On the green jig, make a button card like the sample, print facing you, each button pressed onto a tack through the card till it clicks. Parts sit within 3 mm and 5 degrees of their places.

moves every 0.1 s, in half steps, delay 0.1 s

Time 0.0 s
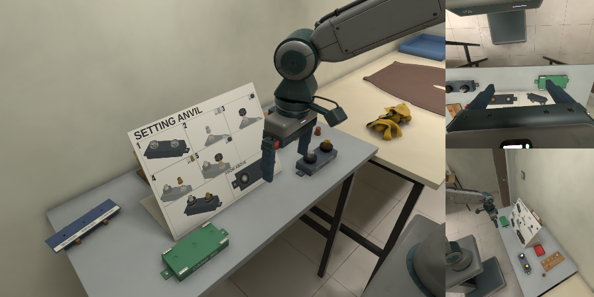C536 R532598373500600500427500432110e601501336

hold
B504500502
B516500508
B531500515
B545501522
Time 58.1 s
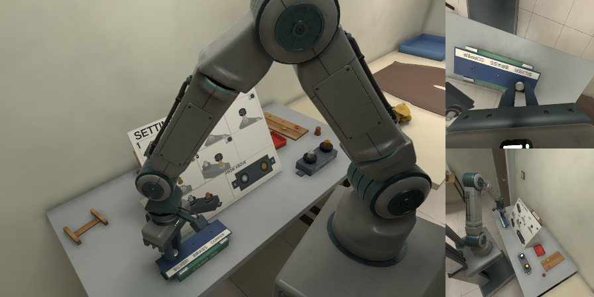C536 R468649358500600500453500411019e521520352

R500516500
R500514500
R500514500
R500516500
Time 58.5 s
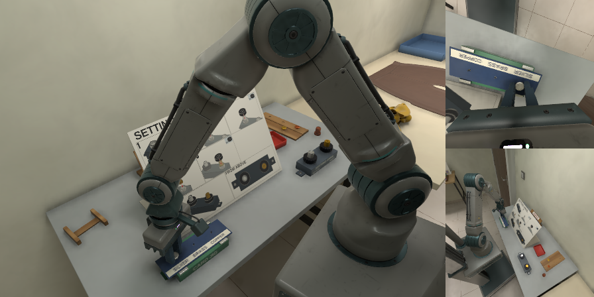C536 R469651358500600500453500411019e519521352

hold
hold
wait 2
R500504500
R500498500
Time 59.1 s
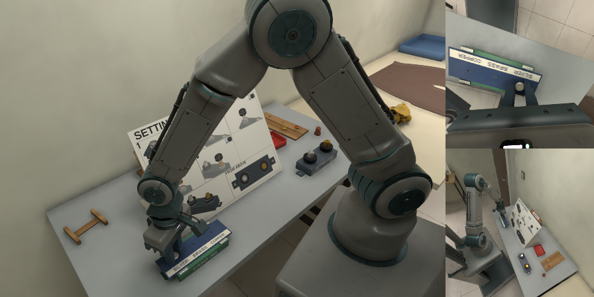C536 R468651358500600500453500411019e519521352

hold
hold
hold
R500498500
hold
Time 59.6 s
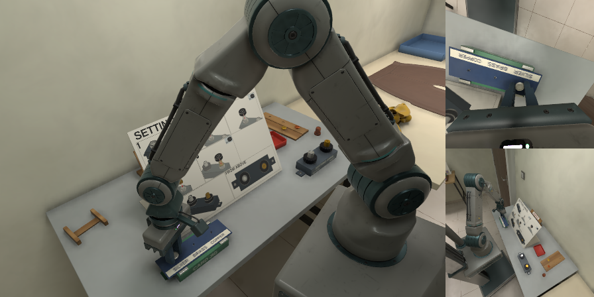C536 R468651358500600500453500411019e519521352

hold
hold
R500502500
R500504500500500500510
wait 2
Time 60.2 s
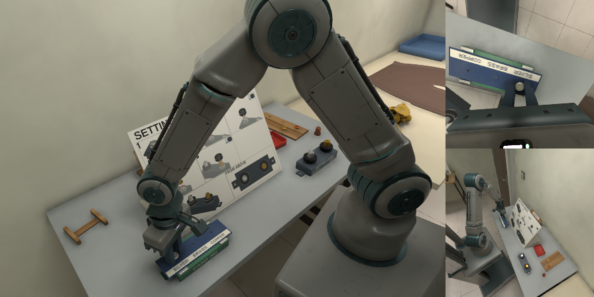C536 R468651358500600500453500411021e519521352

hold
R501498501
R501492501
R501484501
R507476507
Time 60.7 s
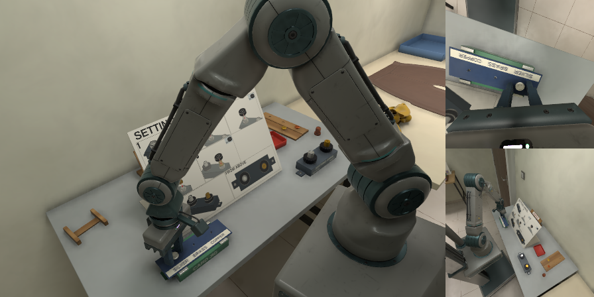C536 R469651358500600500453500411029e520520352

R519472515
R537470534500502500500
R557470550
R571472564500504500500
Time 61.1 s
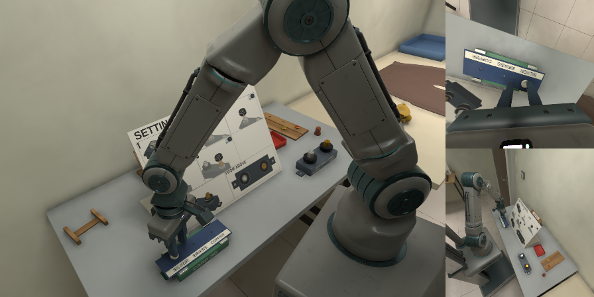C536 R473645361500600500453500412029e525516354

R580474570500506500500
R583476573501508499500
R583478573501508499500
R583478573501508499500
